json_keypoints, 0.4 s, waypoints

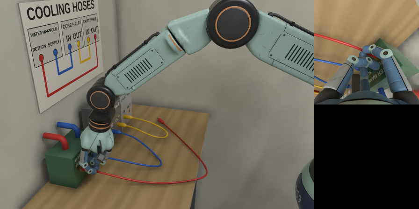R 662 -27 58, 23 -4 -97, 97 -13 23, 15, tips 0 23 115, 11 -8 143, -3 -9 140. Base. Camera 401 604 565, 10 -90 -41, -99 -11 0
{"arm": {"points": [634.9, -22.8, 174.6, 645.2, -25.1, 53.8, 679.0, -29.5, 61.8], "thumb": [0.0, 23.4, 115.1], "index": [10.7, -8.4, 142.7], "middle": [-3.1, -8.9, 140.0]}, "base": [0.0, 0.0, 0.000]}

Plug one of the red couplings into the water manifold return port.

{"arm": {"points": [643.0, -23.1, 174.0, 659.9, -26.1, 54.6, 684.1, -29.3, 60.7], "thumb": [0.0, 22.8, 112.8], "index": [-0.1, 4.2, 142.7], "middle": [-2.5, 6.1, 144.1]}, "base": [0.3, 0.0, 0.000]}
